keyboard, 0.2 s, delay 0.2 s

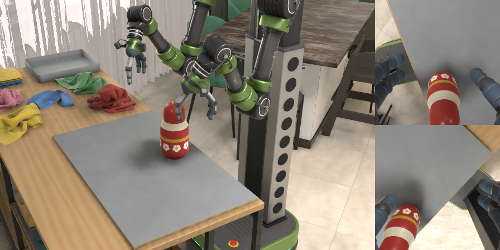R -206 723 1782, 0 100 0, 29 0 96, 102, tips 0 -60 145, 12 59 146, -12 59 146. L 26 717 1414, 0 100 0, -98 0 -22, 82, tips 0 50 145, 12 -49 146, -12 -49 146. Base. Camera 977, 0 47 88, 100 0 0

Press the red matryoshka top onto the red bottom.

-
